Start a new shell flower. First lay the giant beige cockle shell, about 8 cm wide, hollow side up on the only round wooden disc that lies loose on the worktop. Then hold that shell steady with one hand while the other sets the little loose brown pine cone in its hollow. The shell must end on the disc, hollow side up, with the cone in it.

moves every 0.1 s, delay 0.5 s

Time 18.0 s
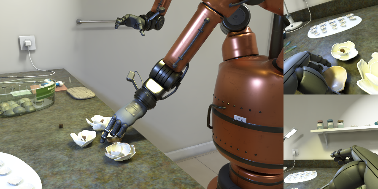C517 R491514507495542409411457485081t513490603i518589604m503590605r489590602e554444556 L480579416453585526548500587049t512503605i512419605m505463560r492465553e563482416

Ri499500500m500494500r500499500
Ri497500500m500472495r500483501
Ri496500500m501453477r501456489
Ri496500500m502457464r502447464
Rm502477467r502465456
Rr501488467
Rm500498493
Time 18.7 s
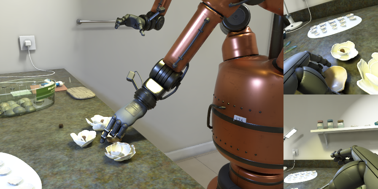C517 R491514507495542409411457485081t513490603i517589604m503585605r489589602e554444556 L480579416453585526548500587048t512502605i512419605m505463562r492466555e563482416

Rm500499495r500500495
R499501499t500505501i500495501 L501498500
R495507492501502498500 L501490500
R489514485503504496500t500509501i500491501 L501481499
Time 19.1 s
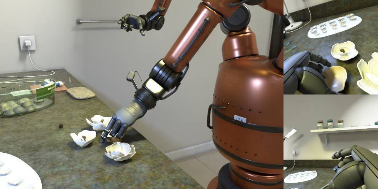C517 R491514507495542409411457485061t513489603i513589604m505537567r491533561e554444556 L480579416453585526548500587048t512502605i512419605m505463562r492466555e563482416

R483521476505506495500t500512500i500493500 L505481497502500502500
R477526470506509494500t500512500i500489500 L510486495505501505500
R475530467507510492500t500511500i500487500 L514492492507502509500
R475531466507511491500t500513500i500487500 L516495492508503511500
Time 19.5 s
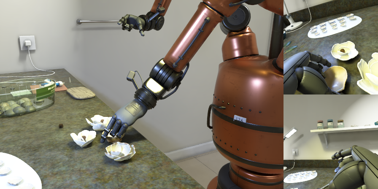C517 R491515507495542409411458485056t513492604i513586605m505536563r491534556e554444556 L480579416454585526548500587048t512502605i512419605m505463562r492466555e563482416

R475530466506510493500t500502500i500497500 L516496492508503512500
R474530467505508494500t501512499i501490499m500500499r500500499 L515497493508502511500
R474531467505507494500t500501500i500495500m500501500 L511498495506502508500
R474531466506508494500t500503500 L507499497504502505500
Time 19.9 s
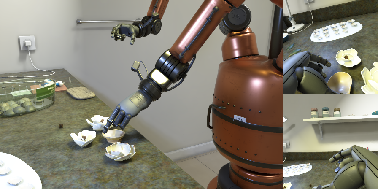C517 R482525496490549414406467492037t513505604i513574605m505536562r491533556e547447552 L482571414449581530549499587048t512502605i513419605m505463562r492466555e568477412

R474531467506508494500t500506499i500494499
R474531467505508494500t501521494i502480494m500500498r500501498 L502500499501500501500
R473531467505508494500t500505499i500495499m500499500r500501500
R473531467506509494500t499494501i499507502m500500501r500500501
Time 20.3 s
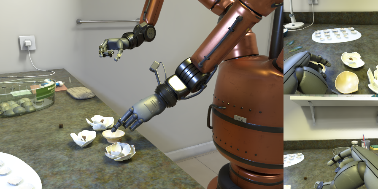C517 R470539481485558420403478502021t513516604i513562605m505536562r491534555e536455543 L489569411438567541552497585048t512502605i513419605m505463562r492466555e578481396

R473531467507510493500t499489503
R473530467507511492500
R475528469507510493500
R478525473506508494500
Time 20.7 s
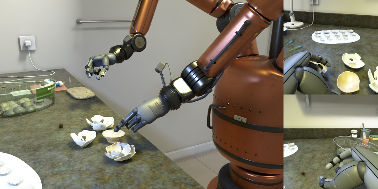C517 R459553467482565426402487512002t513528602i514549602m505537561r491534554e526464528 L490569410436564543553496584048t512502605i513419605m505463562r492466555e581483391

R484518480504506496500 L500499501
R490510487502504498500
R495504495
R498501499501501500500
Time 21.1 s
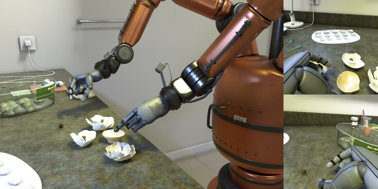C517 R447567452481574436403496525017t512518604i513560605m505537563r491534555e522476507 L490569410436564543554496584048t512502605i513419605m505463562r492466555e581483391

hold
hold
hold
hold
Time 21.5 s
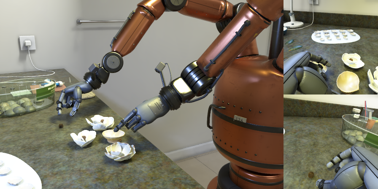C517 R441575444481578441405500531018t512518605i513560605m505537563r491534555e525488491 L490569411436564543554496584048t512502605i513419605m505463562r492466555e581483391

R500499501
R500499502
hold
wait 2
Lt500501500m500500501
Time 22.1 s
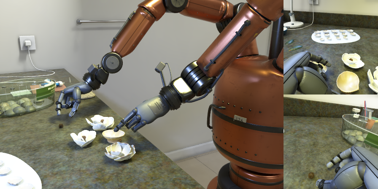C517 R441575444480579442405500532018t512518605i513560605m505537563r491534555e525488489 L490569411436564543554496584048t512502605i513419605m505463562r492466555e581483391

Lt500502500i502497500m499500510
Lt500505500i505494500m499489529
Lt501507499i506493499m499463539
Lt501506499i505495499m501451531
Lm501460514
Lm501478501
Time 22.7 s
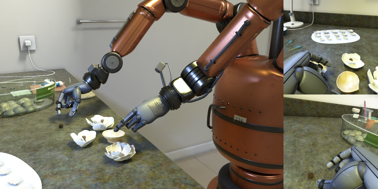C517 R441575445480579442405500532018t512518605i513560605m505537563r491534555e525488489 L490569411436564543554496584049t512502605i513419605m505463563r492466555e581483391

Lm500492499
hold
R500500499t500498500i500502500 Lm500499500
R500501497
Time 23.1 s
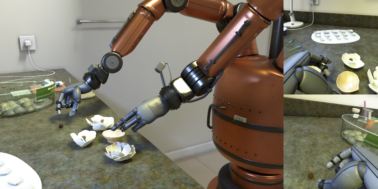C517 R441575445480579442405500532018t512518605i513560605m505537563r491534555e525488489 L490569411437564543554496584074t513509604i518413605m504432604r492466555e581483391

R500502495i500502500
R500503495
R500503496
R499502496
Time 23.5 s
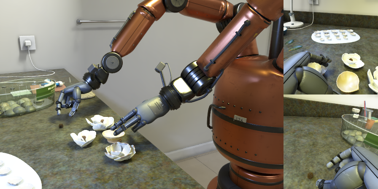C517 R441575445480579442405500532018t512518605i513560605m505537563r491534555e525488489 L490569411436564543554496584081t513510603i519412605m505411605r492466555e581483391

R499502495
R500503495
R500503495
R500503496
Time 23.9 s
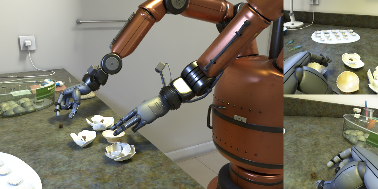C517 R440576443480579442405500532021t512516605i513562605m505537563r491534555e526490488 L490569411436564543554496584081t513510603i519412605m505411605r492466555e581483391

R501504498
R500505498
R500505498
R500505499
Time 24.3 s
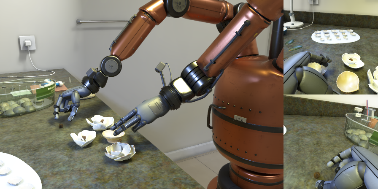C517 R440577441480579442405500532021t512516605i513562605m505537563r491534555e526492486 L490569411436564543554496584081t513510603i519412605m505411605r492466555e581483391

R500505500
R500505500
R500505500
R501506500
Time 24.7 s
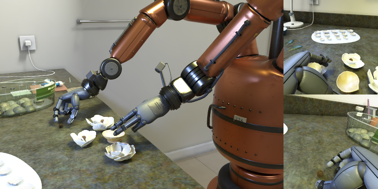C517 R440579439480579442405500532021t512516605i513562605m505537563r491534555e527495484 L490569411436564543554496584081t513510603i519412605m505411605r492466555e581483391

R501499500
hold
hold
hold
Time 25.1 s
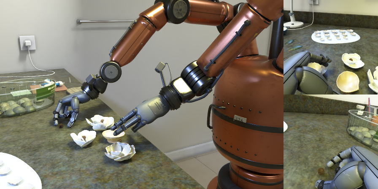C517 R440581439480579442405500532021t513516605i513562605m505537563r491534555e526497484 L490569411436564543554496584081t513510603i519412605m505411605r492466555e581483391

hold
hold
R499499497499501500500t500504500i500497500
R499498494t500508499i500493499m500500497r500500498
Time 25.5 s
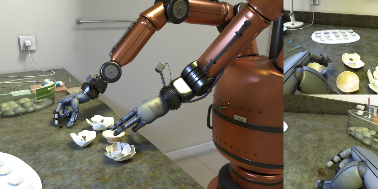C517 R440581439480579442405500532021t513516605i513563605m505537563r491534555e526497484 L490569411437564543554496584081t513510603i519412605m505411605r492466555e581483391

Rt501509498i501491498
Rt501508498i501492498m500500497r500500497
Rt500502501i500498501m500500502r500500502
R500500500
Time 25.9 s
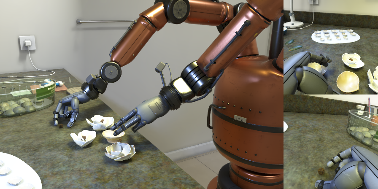C517 R440581439480578441405500532020t513517605i513562605m505537563r491534555e527497484 L490569411436564543554496584081t513510603i519412605m505411605r492466555e581483391

Rt499500501i499500501r500500502
Rt499503500i499496500m500500501
Rt500504500i500495500
Rt500504500i501495500
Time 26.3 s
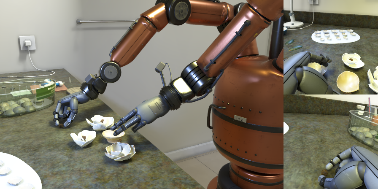C517 R440581438480578441406500533007t514526603i514553604m505537559r491534553e527498483 L490569411436564543554496584081t513510603i519412605m505411605r492466555e581483391

Rt500504500i501495500
Rt500504500i501495500
Rt500503499i500496499
Rt501507498i501493497m500500497r500500498
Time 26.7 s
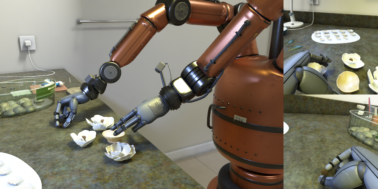C517 R439581437480578441406500533006t513526604i513553605m505537562r491534555e527498483 L490569411436564543554496584081t513510603i519412605m505411605r492466555e581483391

Rt501507497
R500499500t500510497i501491497r500500497
R500494500m500500497
R501487500r500500498
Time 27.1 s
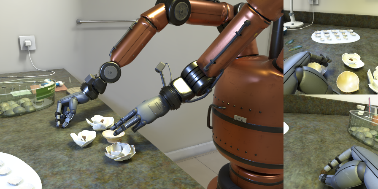C517 R439581437480578441406500533002t513529605i514549606m505537562r491534555e527498483 L490569411436564543554496584081t513510603i519412605m505411605r492466555e581483391

R501478500t501509497m500500497r500500498
R500473500r500500498
R500481500m500500498r500500498
R500493501i502490497m500500498r500501498
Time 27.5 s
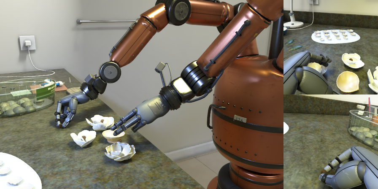C517 R439580437480578441406500533001t513529604i513548605m505537559r491534553e527498483 L490569411436564543554496584081t513510603i519412605m505411605r492466555e581483391

hold
Rm500500498r500501498
hold
hold
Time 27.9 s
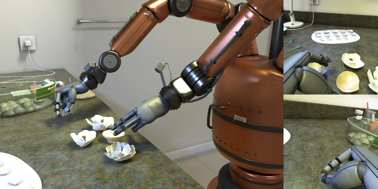C517 R440571437480578441406500533000t512530604i513548606m505537556r491534550e529490483 L490569411436564543554496584081t513510603i519412605m505411605r492466555e581483391

R501500500
R501500499t502510498m500501499r500501499
hold
hold
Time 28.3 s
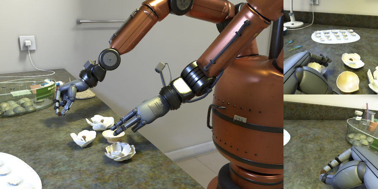C517 R439571438480578441406500533001t512529604i514548606m505537554r491535548e529490483 L490569411437564543554496584081t513510603i519412605m505411605r492466555e581483391

hold
hold
R503498499501496501500t502508497i501492497 L494505503t499496501i500505501m500505500
R506496497501491501500m500500501r500500501 L488510507
R508495496502487501500t501507498i500493498 L484513509t500495501i500504500m500505500
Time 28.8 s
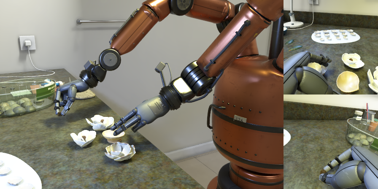C517 R440571437480578441406500533001t513529605i514548606m505538553r491536547e529490483 L490569411436564543554496584081t513510603i519412605m505411605r492466555e581483391

R509494495502484501500m500499501r500500502 L483515509t500494501i501497499m500501500
R511493493502482501500m500499501 L486513508t500493501i501497499m500501500r500500498
R512493493502481501500t500506498i501493498m500499502r500499501 L490510506t500499500i501495499r500500501
R512494493502481501500r500499501 L492509505t500497500i500497499m500503500r500500499
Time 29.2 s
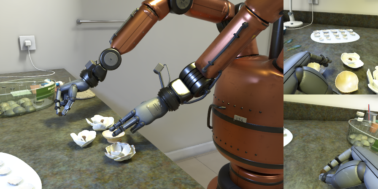C517 R441570436483579441404499527001t514529605i514548606m505538553r491536547e527488486 L487571412437564543554496584079t513508604i519418606m505414605r492466555e579486393

R512494493501481501500 L494508504m500505500r500500501
R513495492501481501500 L497505502t500490500i500507499m500512500
R513496492502482501500 Lt500490500m500512500
R513498492502482501500i501494498 Lt500491499m500512500
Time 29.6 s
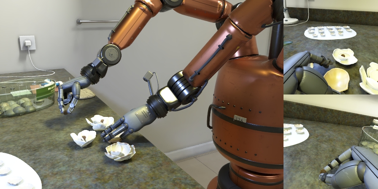C517 R445568434495581441400497505001t514529605i513549606m505537554r491536549e523486495 L482577415437564543554496584071t513501605i520419607m505416605r492466554e574491395

R513498492502482501500 Lt500499499i500507499m500505500
R513499493502482501500m500500501 Lt500498500i500509500m500504500
R513499493502481501500r500500501 Lt500498500i500501500
R513500492502481501500 Lt500494500i500498500m500503500r500500498
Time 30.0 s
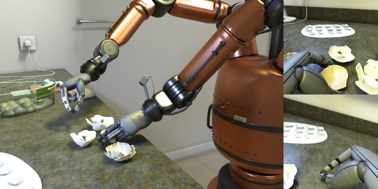C517 R451566431510582444403496476001t513529605i513548606m505537556r491535549e518489507 L479579417437564543554496584060t513496605i520423607m505425605r492466555e572495397

R514500492502482501500 Li500498500
R514501491502482500500 Li500502500m500502500r500500497
R514501491502481501500 Lt500496500i500504500m500503500
R514501491502481501500 Lr500500498
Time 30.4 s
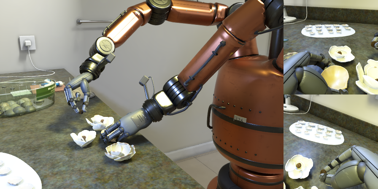C517 R457566428523585452413496451001t513529605i513548606m505537556r491535549e516496513 L479580417437564543554496584047t513491605i520430606m505433605r492466555e572495397

R514501492502482501500 Li500504500r500499498
R513502492502484501500 Lt501496500m500502500
R512502492502485501500
R509501494501489500500
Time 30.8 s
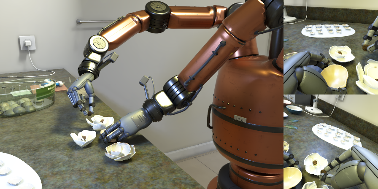C517 R463567424534586463430497428001t513529605i513548606m505537556r491535550e515504512 L479579417437564543554496584044t513488604i520428606m505435605r492466553e572495397

R505500497501493500500 Lt501498500i499502500r500500501
R502500500
Lr500501502
Lt500499500i500501500
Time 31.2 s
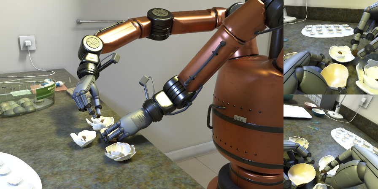C517 R469568421541588476452499412001t513529605i513548606m505537556r491535550e517510504 L479579417437564543553496584040t513486605i520429606m505438605r492465551e572495397

hold
Lr500500501
R502500499 Lt500501500i500501500m500496500
R508504496 Lr500500501
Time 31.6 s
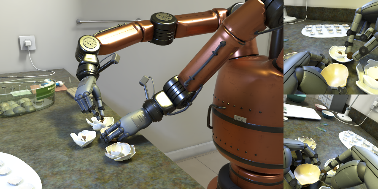C517 R471568420543588481460500408001t513529605i513548606m505537556r491535550e520514496 L479579417437564543554496584040t513486605i519429606m505438605r492465551e572495397

R515509494
R519512493 Lr500500501
R518513493 Lt500498500m500504500
R512514494
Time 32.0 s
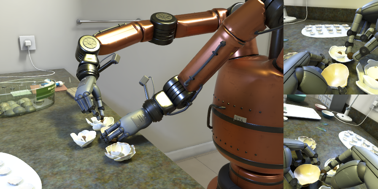C517 R472568420543588481460500408001t513529605i513548606m505537556r491535550e520514497 L479579417437564543554496584039t513486605i520430606m505437605r492466553e572495397

R506515497
R502512499 Lt500501500m500497500
R500507500t500504499i501495498 Lm500497500
Rt500501500i500498500
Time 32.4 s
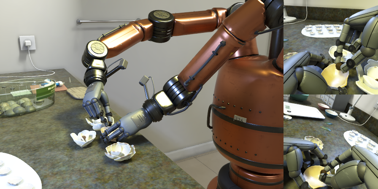C517 R478572417543588481460500408001t513529605i513548606m505537556r491535550e518512501 L479579417437564543554496584042t513487605i519430606m505434605r492466554e572495397

R501498500t500499500i500501500 Lt500498500m500503500
Rt500497500i500503500
R500499501t500495500i499505500
Ri499504500
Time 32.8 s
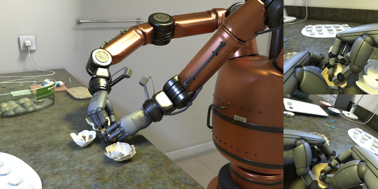C517 R480578416543588481460500408001t513529605i513548606m505537556r491535550e518515501 L479580417437564543554496584040t513486605i519430606m505436606r492466554e572495397

Rt500496500
Rt500496500
R500498501t500495500
R498489502
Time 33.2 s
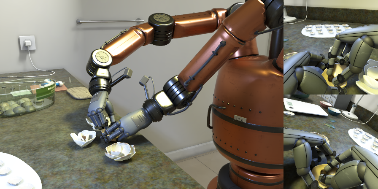C517 R480578416543588481460500408004t513527605i513551606m505537557r491535550e518515501 L479579417437564543554496584039t513486605i519430606m505438606r492466554e572495397

R495479503t499490500i500506499m500500501r500500501
R493471503t499481500i500518499m500499503r500499503
R491466503t499474500i499528499m500499503r500499504 Lt501499500
R489460505t500475499i500529498m500500504 Lt500499500
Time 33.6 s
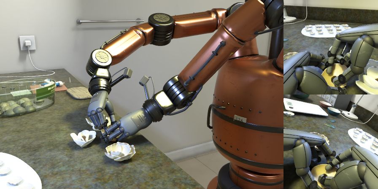C517 R480578416543588481460500408006t514526604i513553606m505537557r491535550e518515501 L480580417437564543554496584040t512487605i519430606m505438606r492466554e572495397

R488457506t500483498r500500502 Lt500501500i500499500m500499500
R490464505 Lt500504500i500496500m500496500
R493476503m500500501r500500501 Lt500506500i500494500m500494500
R497488502 Lt500516500i500485500m500481500
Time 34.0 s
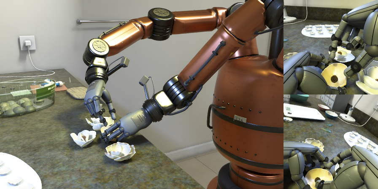C517 R477568417543588481460500408027t513511605i512565606m505536558r491534552e518510502 L479579416436564543553496584039t512486605i520430606m505438606r492466554e572495397

R499496501t500499500 L501498500t500506500i500495500m500491500r500500501
L507491496t500513499i500491499m500483499
L513484491t500509499i500493498m500489499
L519477489t500512498m500488499
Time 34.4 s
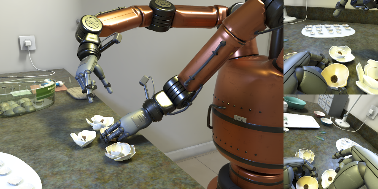C517 R473552419543588481460500409059t513491603i512589604m505536562r491534555e518503501 L479579417436564543554496584044t512488605i520427606m505436606r492466554e572495397

L522472488m500494500
L524469487
L524468488
L520474490
